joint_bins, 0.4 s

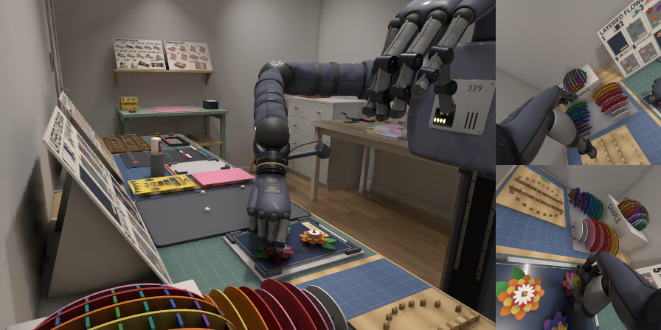R joints 92 29 -111 90 90 -33 3, 570 -29 29, 0 0 -100, 52 85 0, 11, tips 18 28 106, 18 64 108, 7 44 68, -10 41 60, -21 41 55. L joints 77 33 -35 103 52 -115 41, 563 206 315, 0 0 -100, -100 0 0, 96, tips 15 12 123, 21 -106 124, 4 -106 125, -13 -107 122, -28 -104 102. Torso joints 646. Base. Camera 896 445 345, -46 -85 -26, -88 48 2

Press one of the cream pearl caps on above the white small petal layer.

128 128 128 128 128 128 128 45 127 126 128 127 130 128 128 127 131 128 128 130 128 126 130 128 128 128 128 128 128 128 255 128 128 128 128 128 128 128 128 128 128 128 128 128 128 128 128 128 128 128
